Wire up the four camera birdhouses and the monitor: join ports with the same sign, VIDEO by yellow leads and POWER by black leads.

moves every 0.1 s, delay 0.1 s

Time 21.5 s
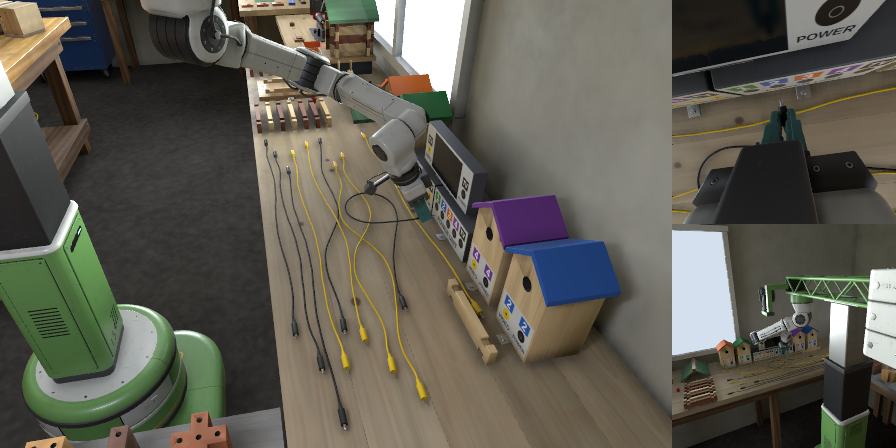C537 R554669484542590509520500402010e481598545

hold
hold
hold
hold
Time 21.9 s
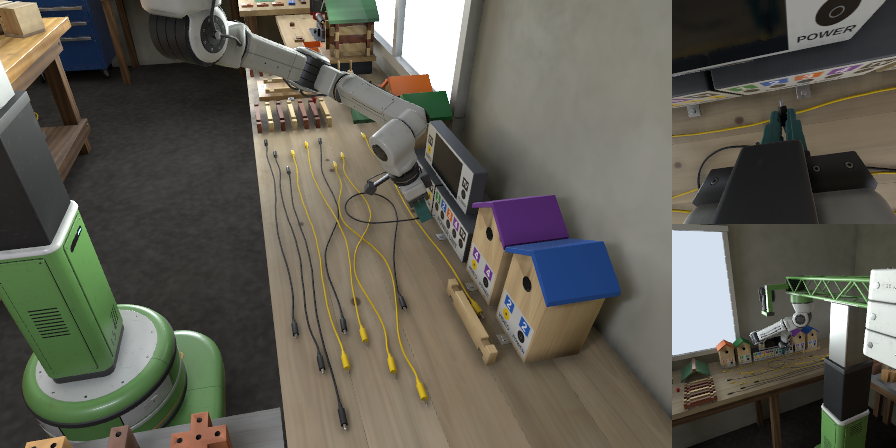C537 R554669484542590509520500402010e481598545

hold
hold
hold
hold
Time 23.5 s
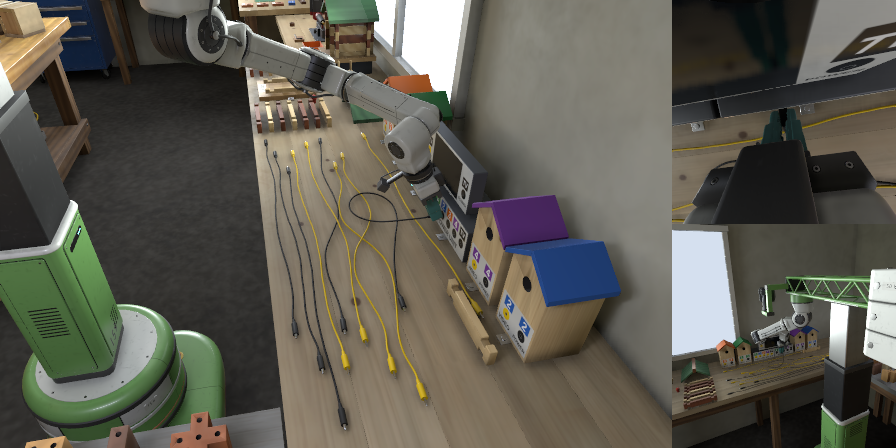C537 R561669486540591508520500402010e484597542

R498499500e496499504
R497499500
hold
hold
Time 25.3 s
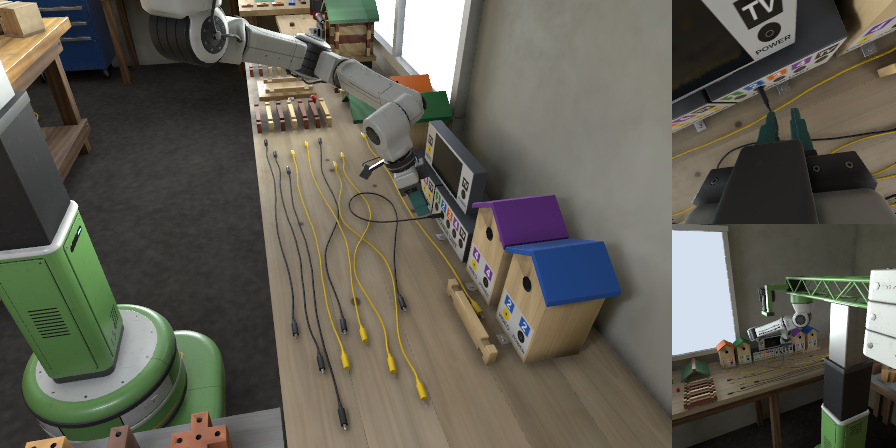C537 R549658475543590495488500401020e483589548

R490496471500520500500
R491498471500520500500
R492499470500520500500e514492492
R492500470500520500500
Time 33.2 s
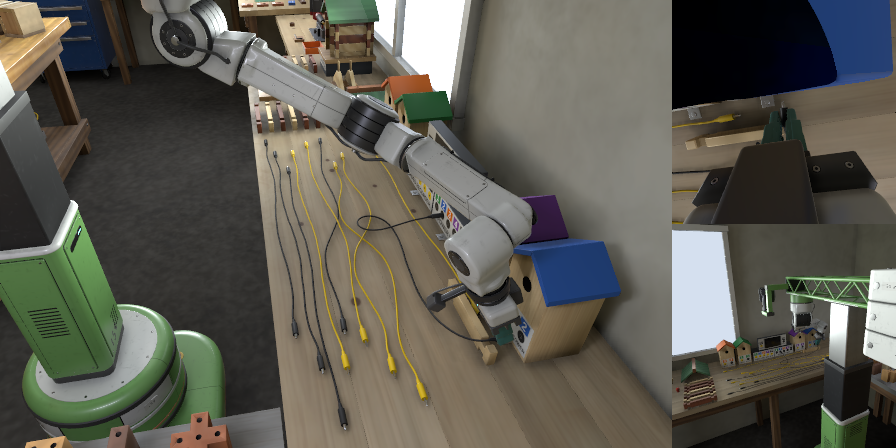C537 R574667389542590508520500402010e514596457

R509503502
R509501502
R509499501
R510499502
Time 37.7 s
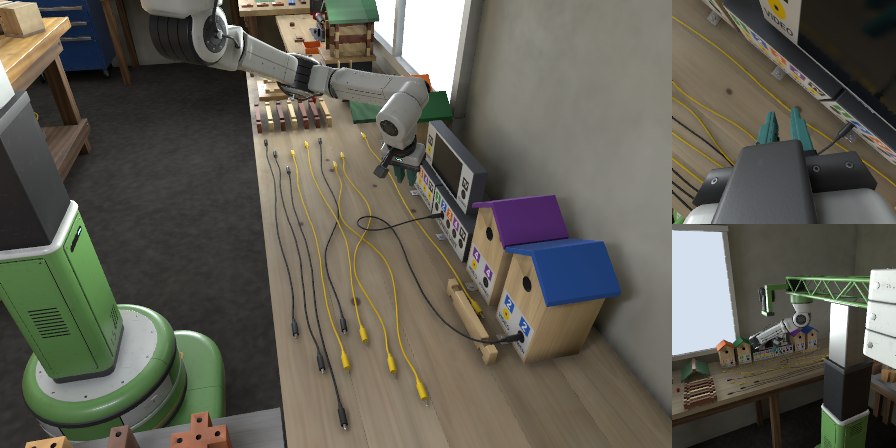C537 R543657514519590538590500456020e470601550

R487500557500488500500e470494517
R488499557500488500500
R487499557500488500500
R487500557500488500500e475494511
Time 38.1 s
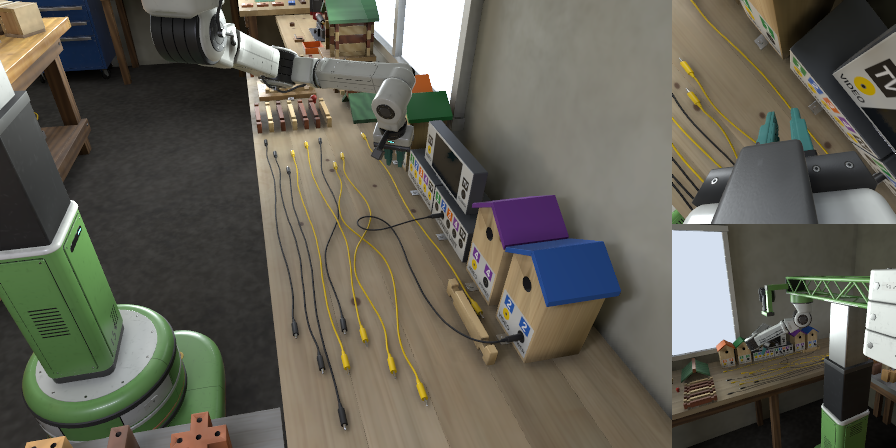C537 R538657538513591541596499471020e457599556

R488500557500489500500e479492510
R488499557500489500500e482493508
R487499557500488500500e484495506
R487500556500488500500e487495505
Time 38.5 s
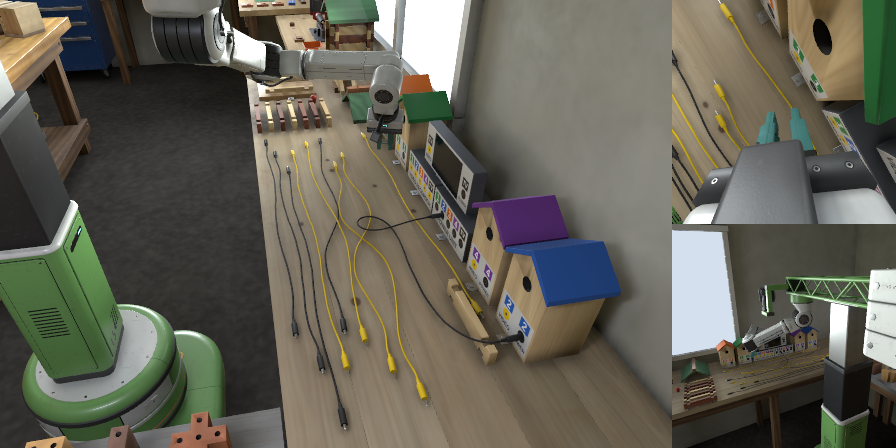C537 R533657562505591542599500488020e449596560

R487500556500488500500e490493505
R487500556501489500500
R487500556501489500500
R488503556500488500500
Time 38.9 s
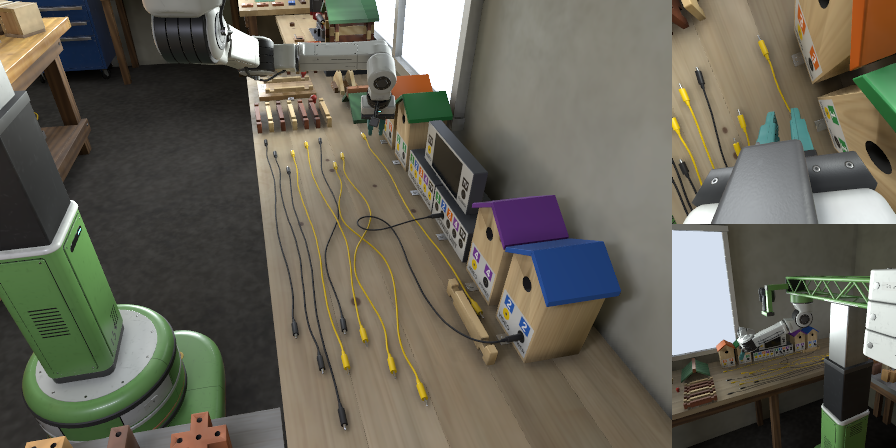C537 R527657586498591542600500505020e446594561

R488508555500488500500e507495501
R489514549500490500500e510496500
R490519541501492500500
R494517528501495500500
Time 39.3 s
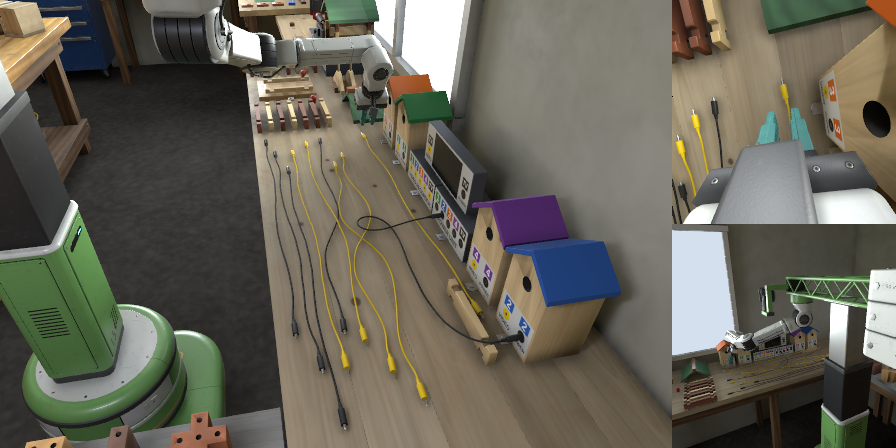C537 R522662608491591541598500521020e450593561

R498509512
R500502502
hold
hold
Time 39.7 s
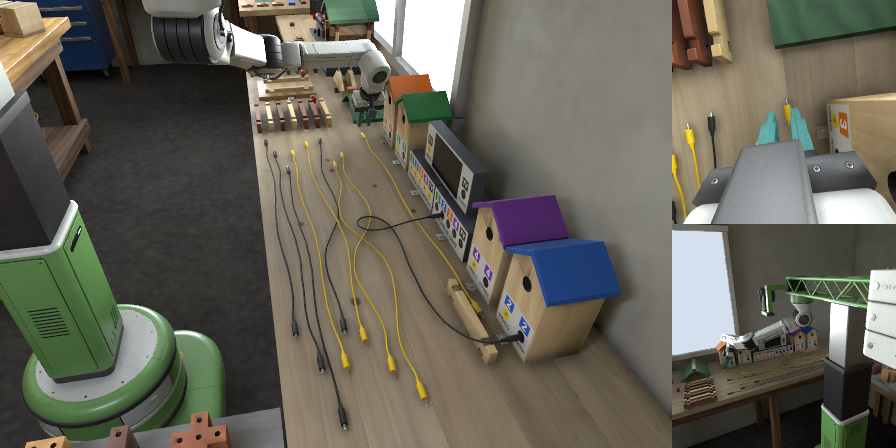C537 R521665613490591541597500524020e451594560

R502510499500500500496
R504520500
R504524500
R502521500
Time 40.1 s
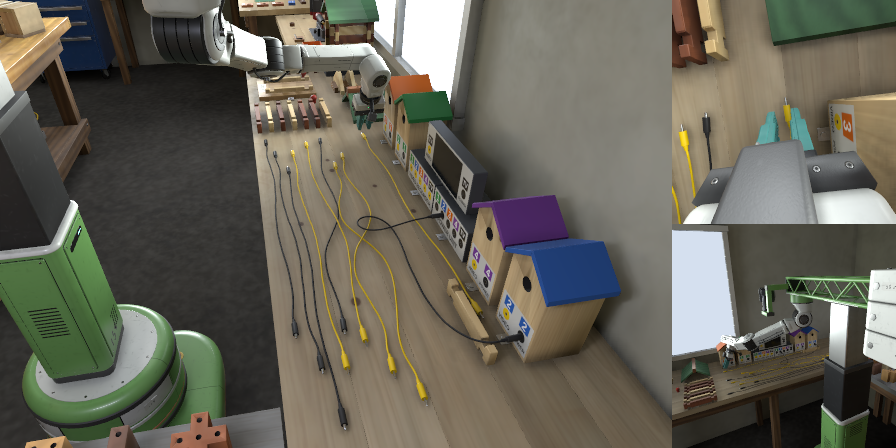C537 R522671613490591541597500524020e454596558

R501517500
R501512500
R500507499
hold
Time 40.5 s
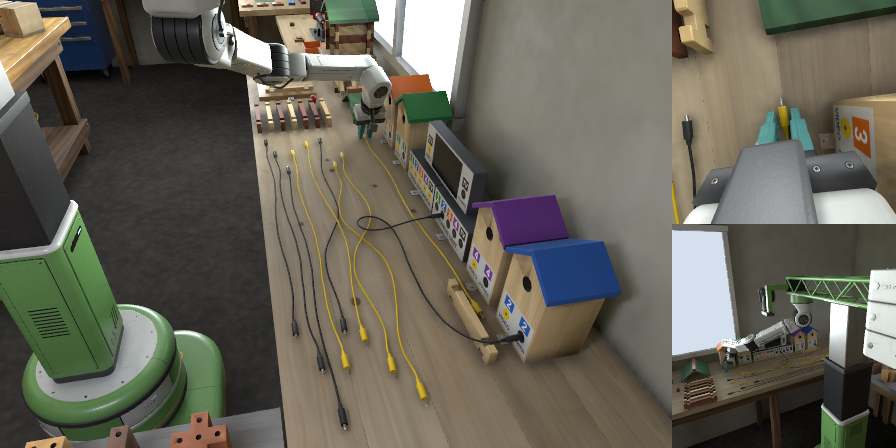C537 R522677613490591541597500524018e456599557

hold
R500501500500500500484
hold
hold
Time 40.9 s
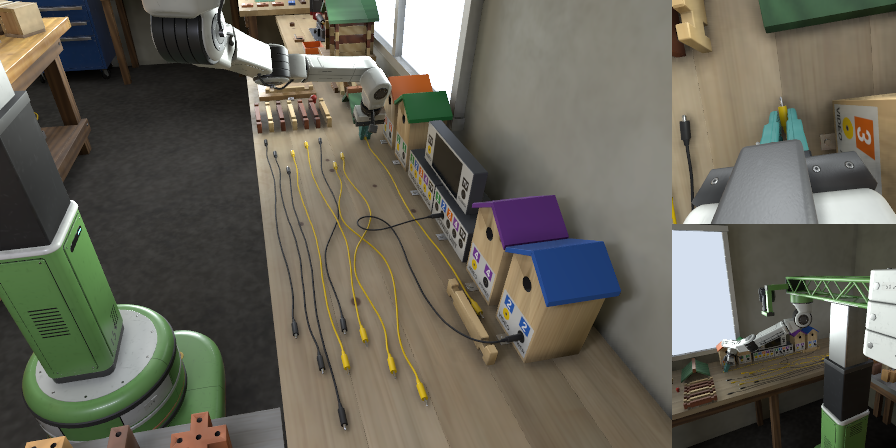C537 R522677613490591541597500524011e456599557

hold
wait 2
R499483501500502500500e491491506
R498465502500505500500e483484512
R497450504500509500500e477479515
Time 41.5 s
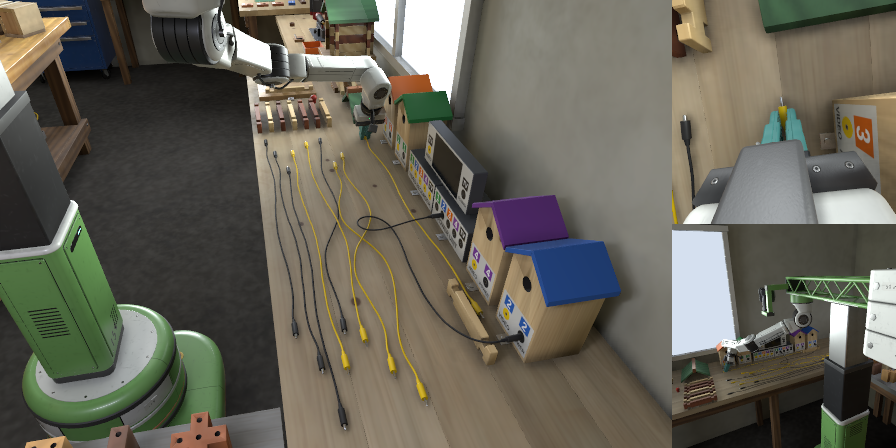C537 R522673614491590542598500522011e453595559

R498446504499512500500e477478514
R498443505499513500500e477476513
R498443504500513500500e480474512
R498444504500513500500e482474511
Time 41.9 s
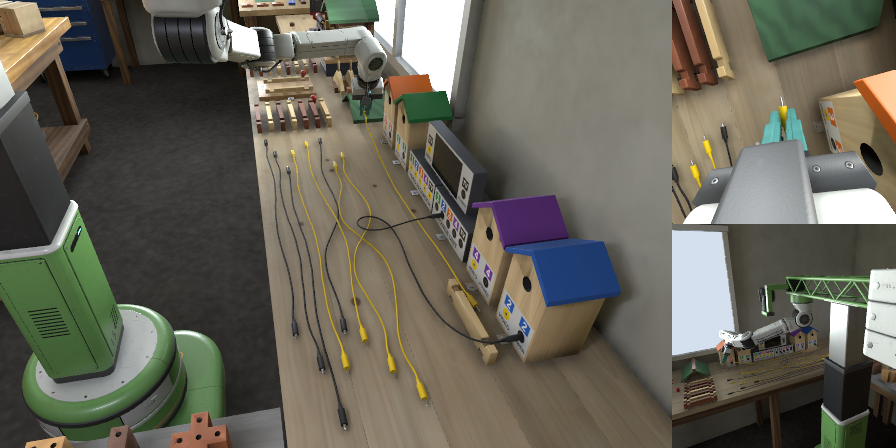C537 R521650615498591542600500505011e443586565

R498443504500513500500e485472510
R497444505500513500500
R495445507500513500500
R489451514500513500500
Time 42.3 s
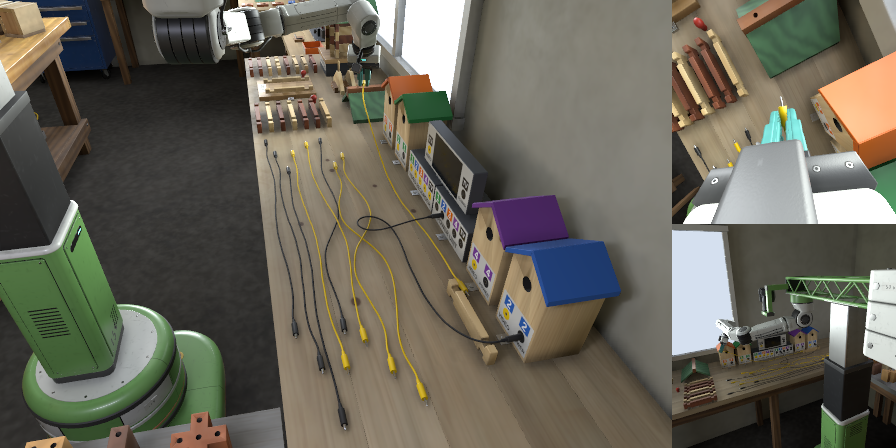C537 R520627617507591542599500486011e436575568

R484460518500513500500
R481482509500513500500e476493501
R484504492500513500500e472506498
R495517471500513500500e478513497
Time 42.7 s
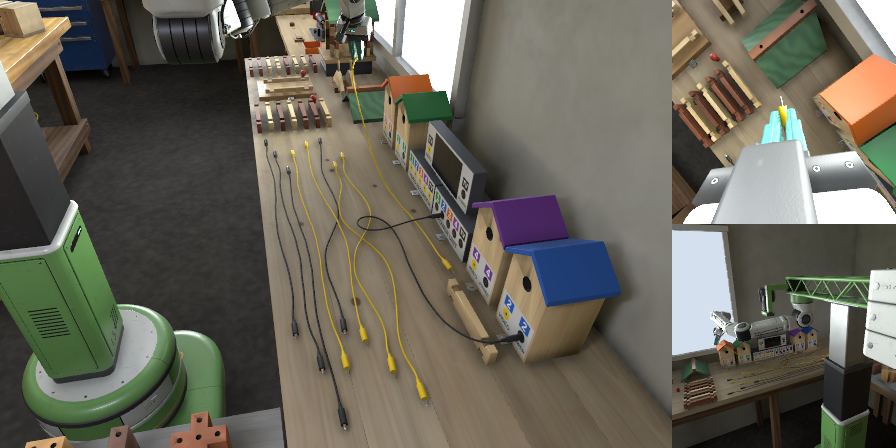C537 R514614621514591540594500467011e427572569

R506520456500513500500e485516496
R512520448500513500500e491516496
R512519447500512500500e494516496
R512519447499512500500e498515496
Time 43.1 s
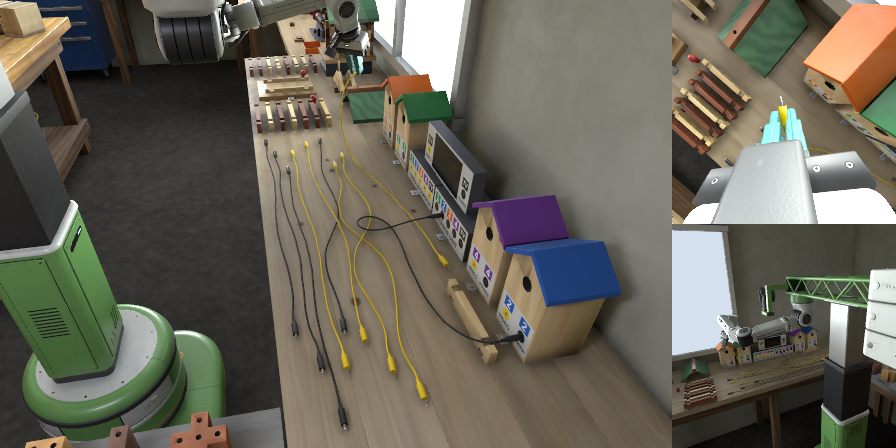C537 R516622603522590537586500450011e422578567

R513519447499513500500e500515496
R513519447500513500500e502515496
R513519447500513500500e505514497
R512519448500513500500e507513497
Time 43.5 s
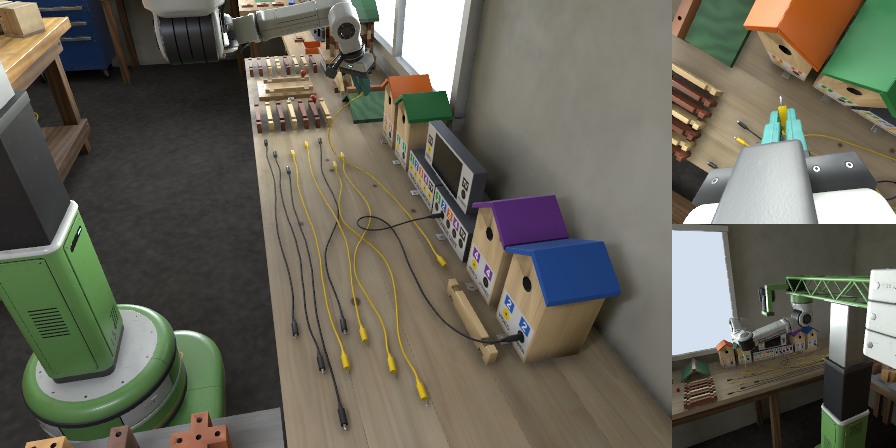C537 R521631581528590533576500435011e423584565

R512519447499514500500e509514496
R512519447499514500500e512515495
R512518447500513500500e515513496
R512519447500513500500e518512496
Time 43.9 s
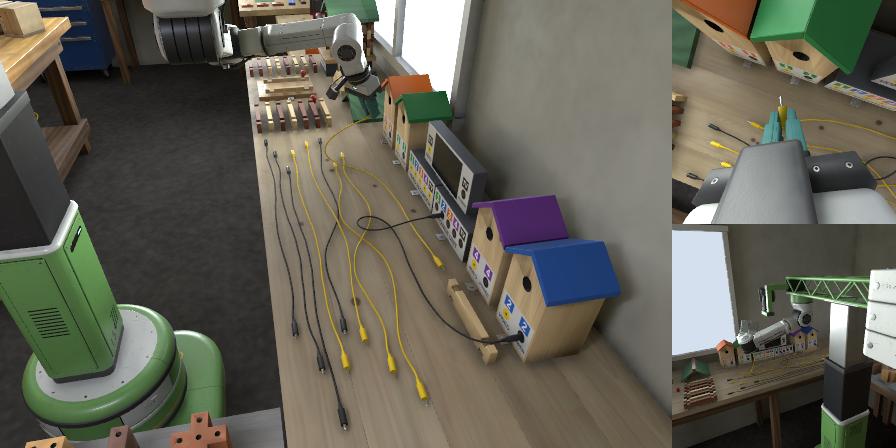C537 R526639559534590526561500421011e427590564

R512519447500513500500e520513495
R513519447500513500500e522514494
R513520448500513500500e524514493
R514524451500513500500e524515492
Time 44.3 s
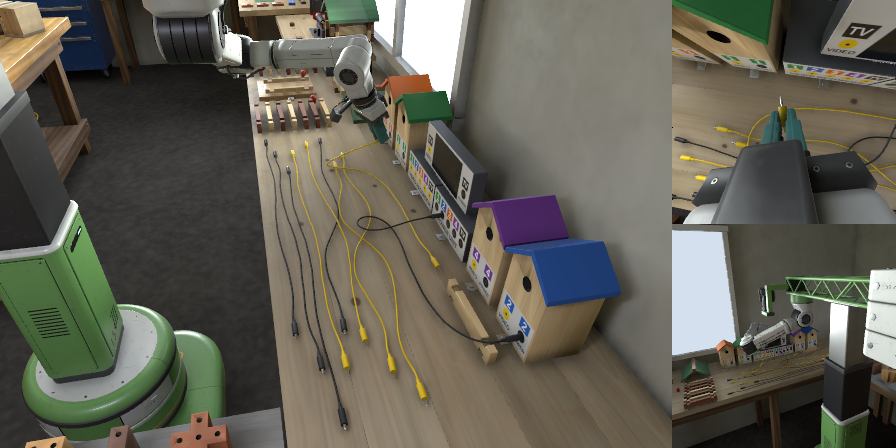C537 R532647536538590520545500411011e436596561

R515528454500513500500
R518535462500513500500
R520539471500512500500
R523534483499510500500
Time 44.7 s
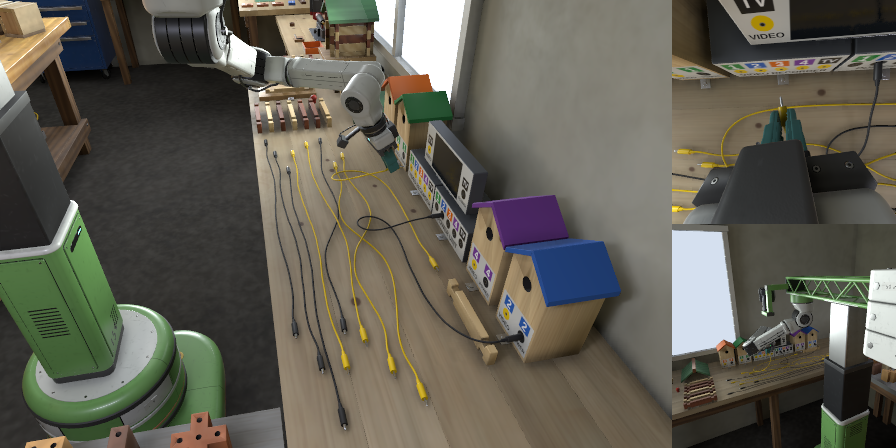C537 R539660519541590512528500404011e447603556

R524523492499506500500
R516511498500503499500
hold
hold
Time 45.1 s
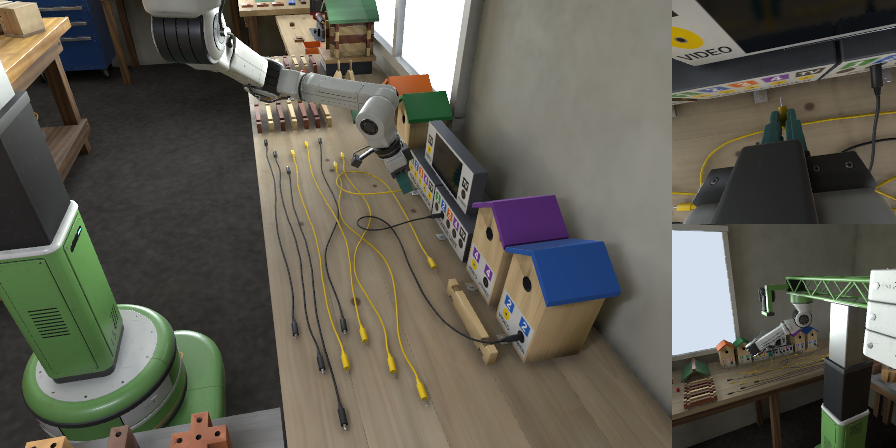C537 R547669515542590508520500402011e452606554

hold
hold
hold
hold
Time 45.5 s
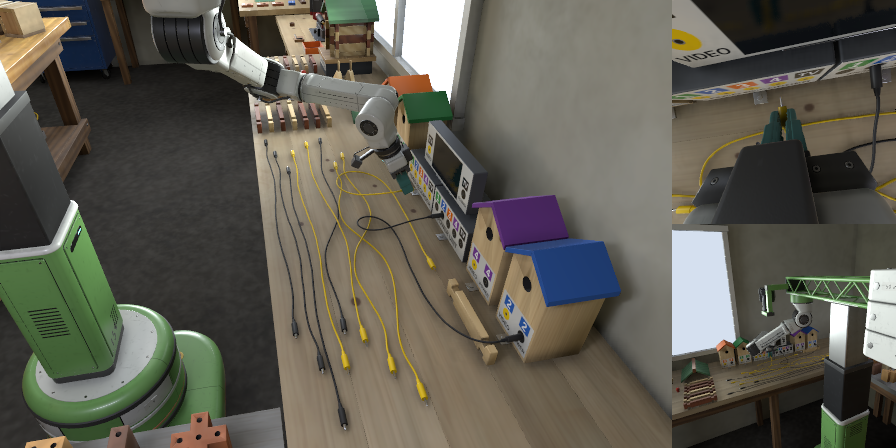C537 R547669515542590508520500402011e451606554

R500499501
hold
hold
hold
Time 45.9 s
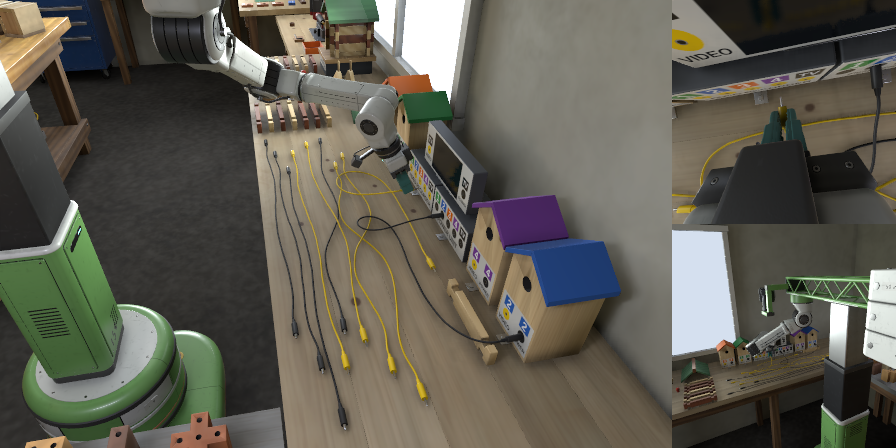C537 R547669516542590508520500402011e451606554

hold
R506500500500500501500e508496500
R511500501e513495499
R512500502
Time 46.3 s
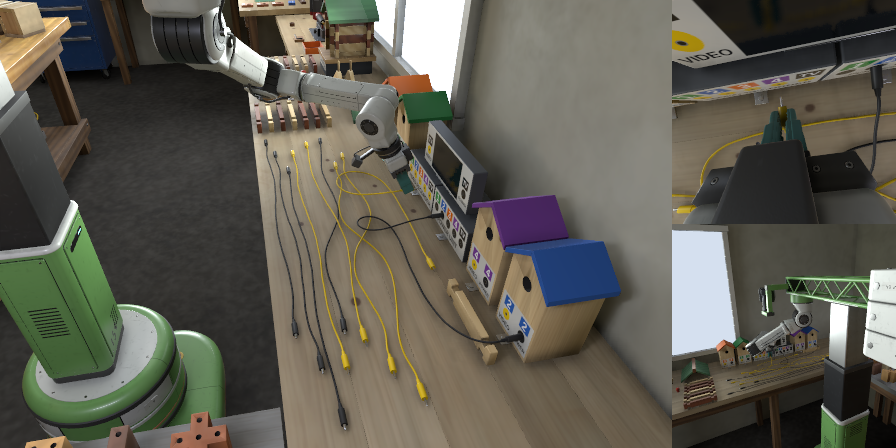C537 R548669516542591508520500402011e454605554

R510500502
R511499502
R513500503
R515499503
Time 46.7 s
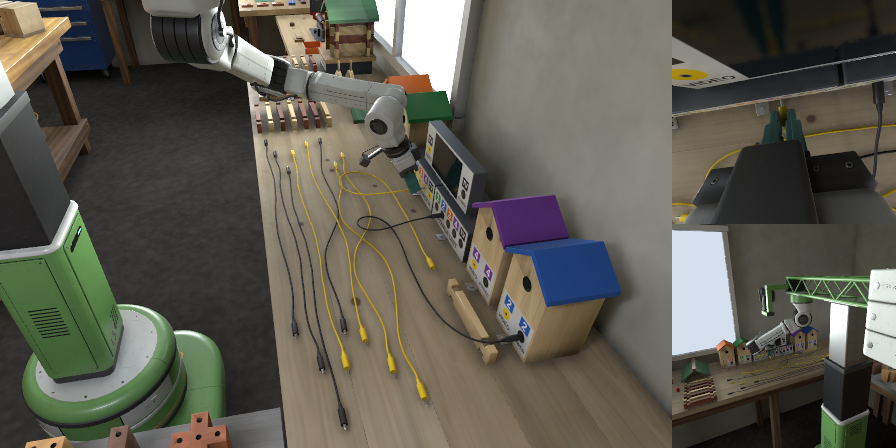C537 R553669517541591508520500402011e458604553

R515499503
R513499503
R509499502
R503499501
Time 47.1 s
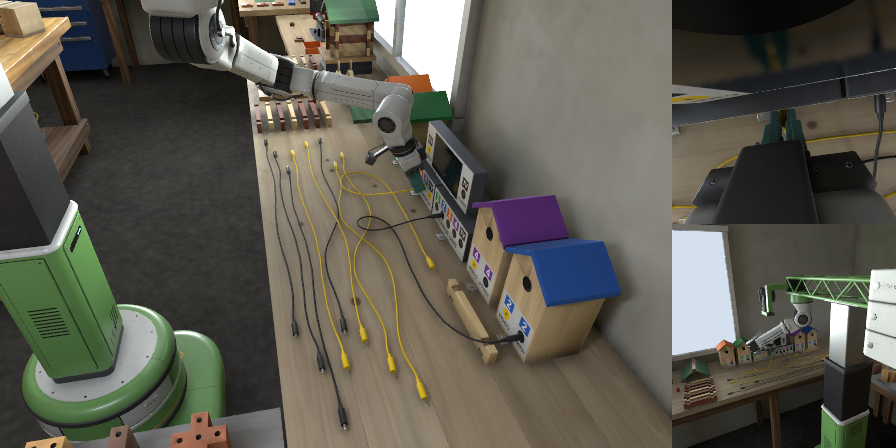C537 R555669517538592508520500402011e460604552

R498499500
R496499499
hold
hold
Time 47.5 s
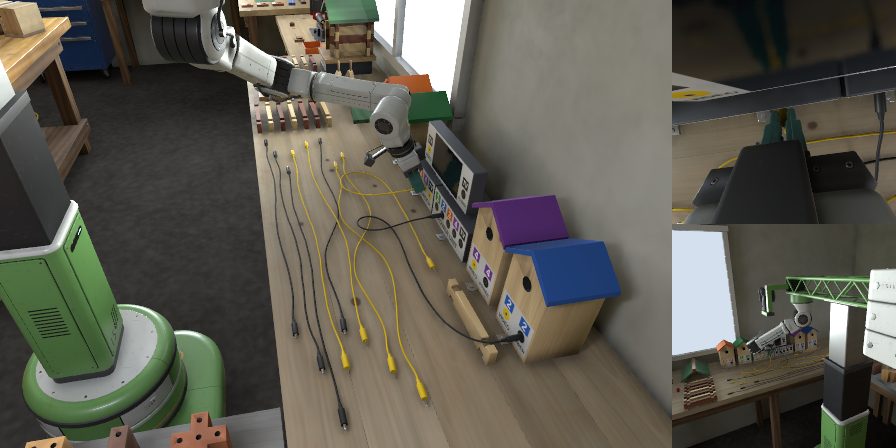C537 R555669517542590509520500402011e458605552

R497499499500500501510
hold
hold
R497499499
hold
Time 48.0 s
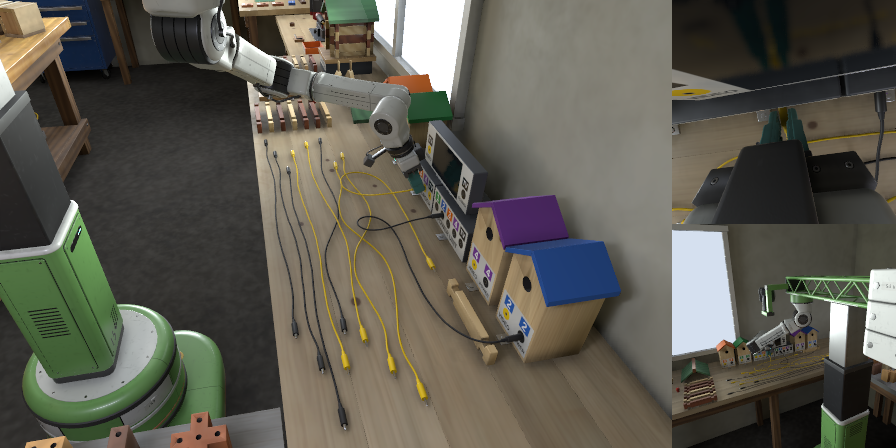C537 R554669517541591509520500402020e458605552

hold
R498498499500501500500
R491488495500503500500
R484479490500507500500e490488511
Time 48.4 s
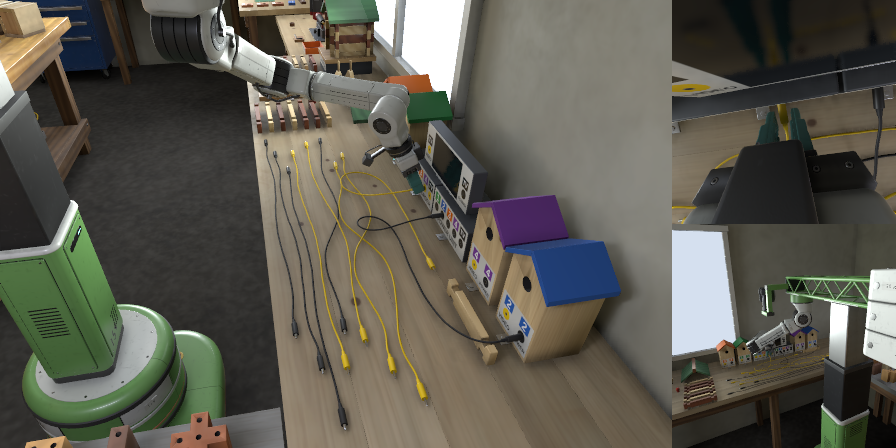C537 R552667516541591508518500402021e457604553

R483477485500512500500
R487481480500517500500
R493486475500519500500
R496490473500519500500
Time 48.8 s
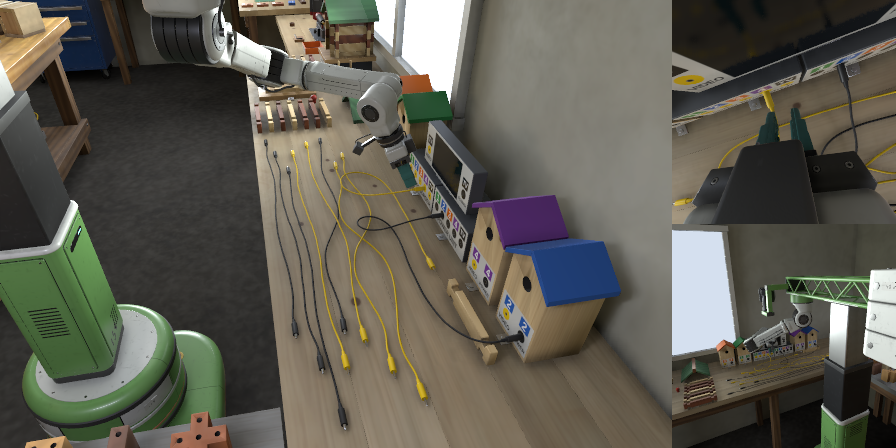C537 R547659508542591499496500400021e455599557

R499493471499519500500
R501496470499519500500
R503498470500520500500e518492498
R504499470500520500500
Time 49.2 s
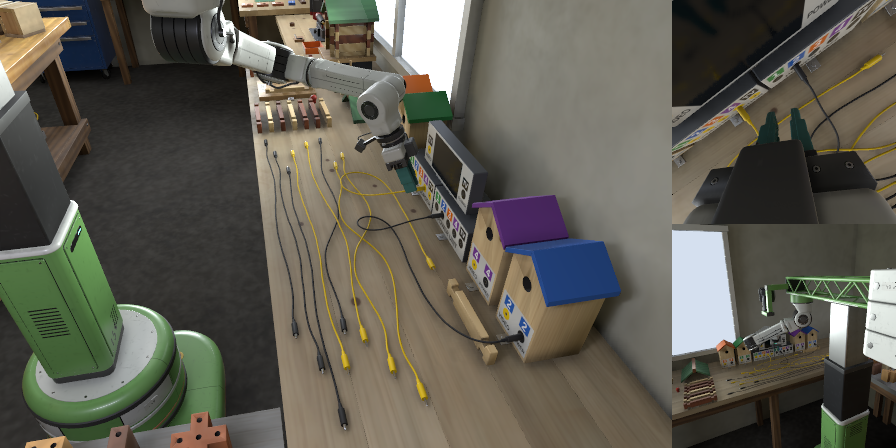C537 R547657496540591487468500405021e460596557

R504499471500519500500
R504500471500519500500
R504500471500519500500
R504499471500519500500
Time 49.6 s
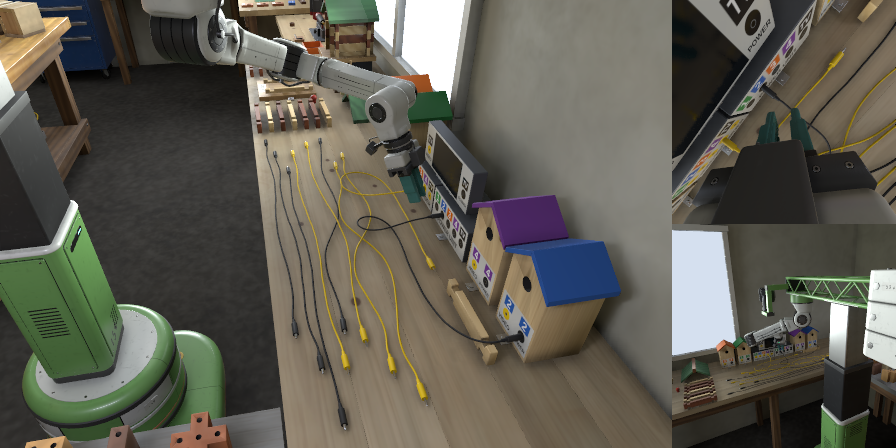C537 R549657483535591476443500418021e469594554

R504499471500519500500
R504500471500519500500
R504501471500520500500e522497488
R503502471499520500500e522497487
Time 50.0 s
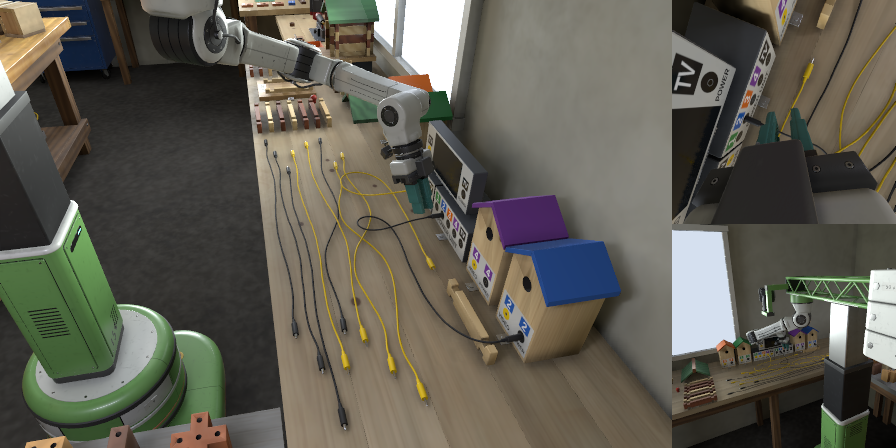C537 R551657471527591468422500437021e478594549

R503504472499519500500
R503506472500519500500
R503508473500519499500
R503510474500518499500
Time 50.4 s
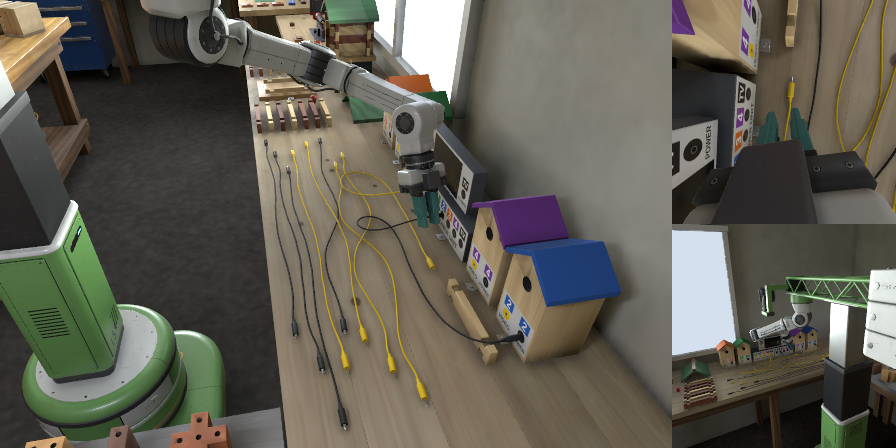C537 R552660459516591461408500461021e487595542

R502513476500516500500
R502514479500513500500
R501509487500508500500
R501503496
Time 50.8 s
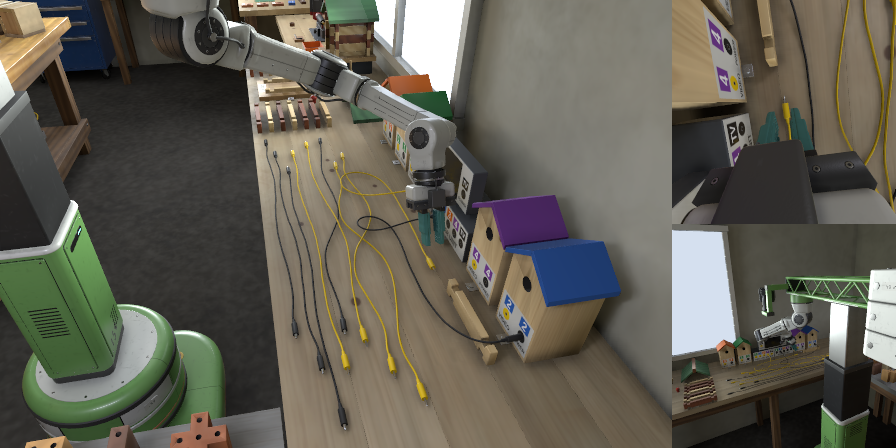C537 R553665451509591459402500480021e492598535

R500500500
hold
hold
R499510501500499500496
R499520501e497509497
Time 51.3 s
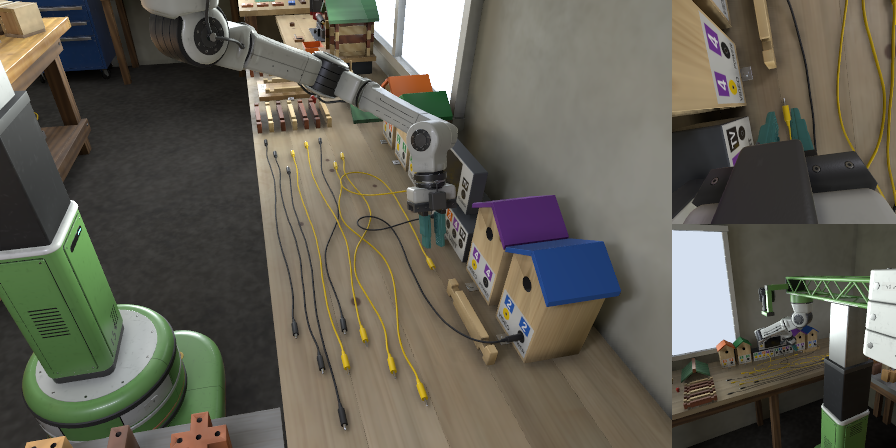C537 R553666451509591459402500479021e492598535

R499525501e497510495
R500522500e497510495
R500518500e498509495
R500514500
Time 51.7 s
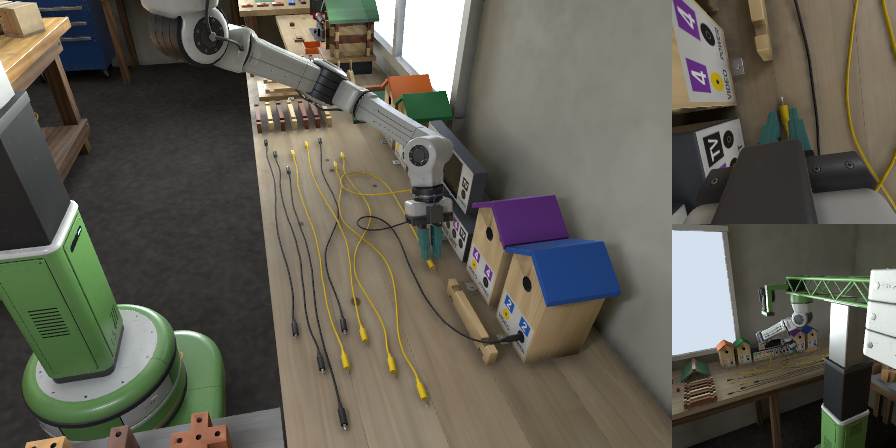C537 R553676451509591459402500479017e491603532

R500507500
hold
R499501500500500500483
hold
hold
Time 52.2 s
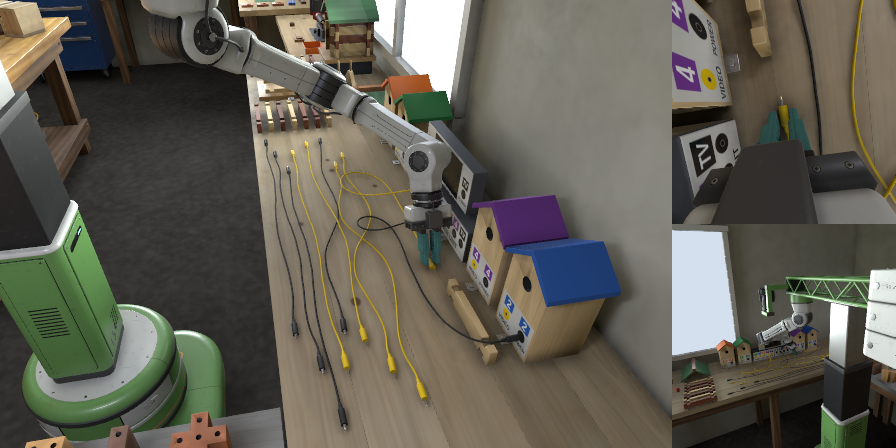C537 R553677451509591459402500479016e491604532

hold
hold
hold
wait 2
R501490498500496500500
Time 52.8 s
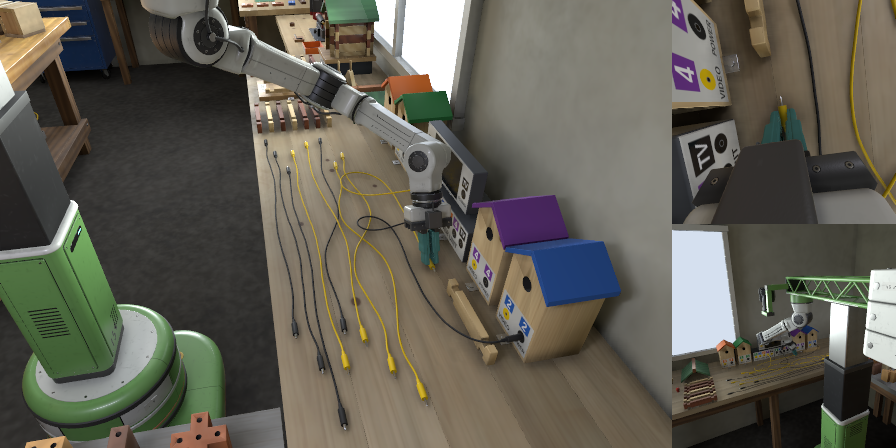C537 R553677451509591459402500479010e491604532

R501480497500491500500
R501476496500486500500
R501479497500483500500
R501482498500481500500e501490506
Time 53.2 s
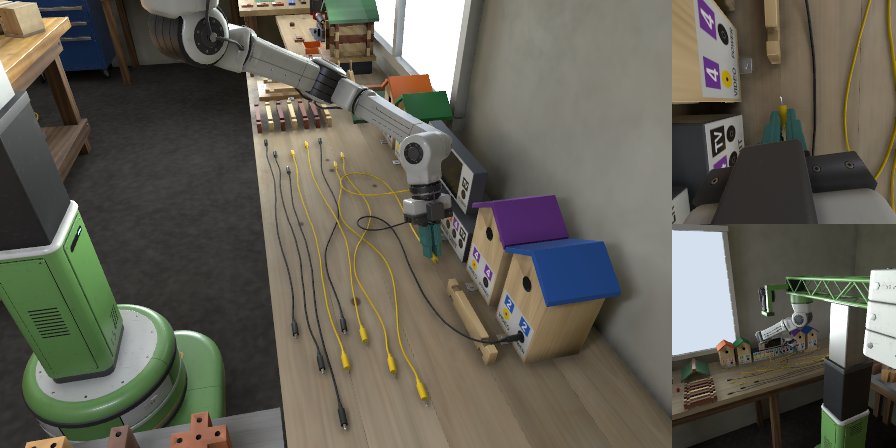C537 R553669450516591461408500462010e491600535

R501483498500481500500
R501483497500481500500
R501483496500480500500
R501483496500480500500
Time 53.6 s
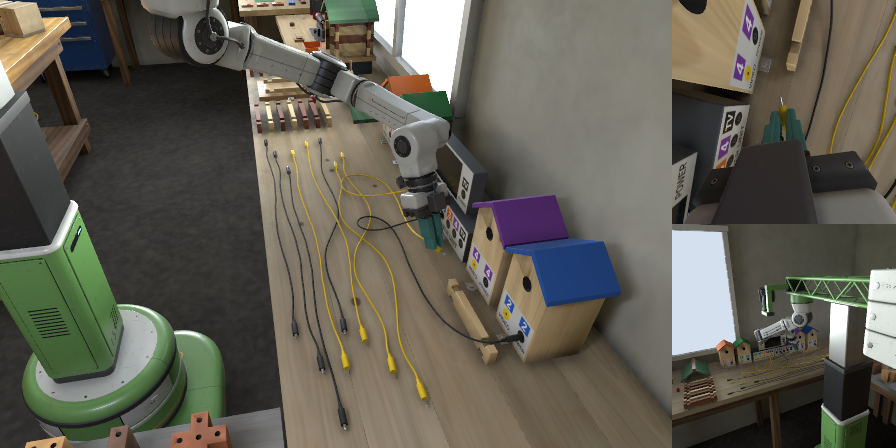C537 R554662449527591467422500437010e491598536

R500484495500481500500
R500485493500481500500
R499487490500480500500e509500490
R499492488500480500500e511502486
